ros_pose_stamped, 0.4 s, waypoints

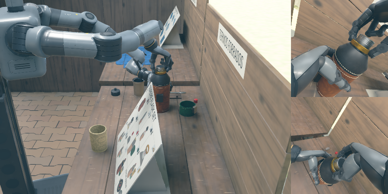R 651 -54 218, -2 0 -100, 99 11 -2, 50, tips 15 12 123, 26 77 124, 6 79 124, -14 42 57. L 652 -49 112, -10 -93 -36, -99 11 0, 96, tips 17 11 122, 29 -104 124, 6 -101 125, -17 -98 122. Base. Camera 175 -1299 750, 27 85 -46, 95 -31 -1
right_pose: {position: {x: 0.6511, y: -0.0544, z: 0.2178}, orientation: {x: -0.668, y: -0.744, z: 0.007, w: 0.007}}
right_gripper: {position: 0.0501}
right_thumb: {thumb_x: 0.0155, thumb_y: 0.0116, thumb_z: 0.1234}
right_index: {index_x: 0.0263, index_y: 0.0775, index_z: 0.1244}
right_middle: {middle_x: 0.0056, middle_y: 0.0790, middle_z: 0.1245}
right_ring: {ring_x: -0.0135, ring_y: 0.0423, ring_z: 0.0566}
left_pose: {position: {x: 0.6520, y: -0.0491, z: 0.1124}, orientation: {x: 0.551, y: -0.615, z: 0.376, w: 0.420}}
left_gripper: {position: 0.0960}
left_thumb: {thumb_x: 0.0171, thumb_y: 0.0113, thumb_z: 0.1223}
left_index: {index_x: 0.0289, index_y: -0.1044, index_z: 0.1240}
left_middle: {middle_x: 0.0056, middle_y: -0.1008, middle_z: 0.1246}
left_ring: {ring_x: -0.0171, ring_y: -0.0978, ring_z: 0.1217}
base: {forward: 0.0000, left: 0.0000, turn_left: 0.000}

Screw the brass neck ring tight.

right_pose: {position: {x: 0.6517, y: -0.0556, z: 0.2114}, orientation: {x: -0.914, y: -0.405, z: 0.008, w: 0.010}}
right_gripper: {position: 0.0356}
right_thumb: {thumb_x: 0.0200, thumb_y: 0.0457, thumb_z: 0.1153}
right_index: {index_x: 0.0254, index_y: 0.0613, index_z: 0.1215}
right_middle: {middle_x: 0.0056, middle_y: 0.0615, middle_z: 0.1202}
right_ring: {ring_x: -0.0135, ring_y: 0.0433, ring_z: 0.0566}
left_pose: {position: {x: 0.6522, y: -0.0492, z: 0.1123}, orientation: {x: 0.552, y: -0.615, z: 0.374, w: 0.421}}
left_gripper: {position: 0.0830}
left_thumb: {thumb_x: 0.0194, thumb_y: -0.0213, thumb_z: 0.1265}
left_index: {index_x: 0.0298, index_y: -0.0888, index_z: 0.1282}
left_middle: {middle_x: 0.0056, middle_y: -0.0873, middle_z: 0.1244}
left_ring: {ring_x: -0.0191, ring_y: -0.0937, ring_z: 0.1225}
